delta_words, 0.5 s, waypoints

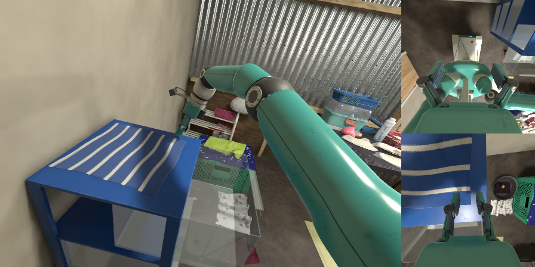R -15 331 622, -30 95 6, 20 0 98, 34. L -156 45 -104, 0 100 0, 13 0 99, 96. Camera 1257, 9 47 88, 98 -19 0

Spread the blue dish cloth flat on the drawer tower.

R left 2 down 29 away 1 L right 0
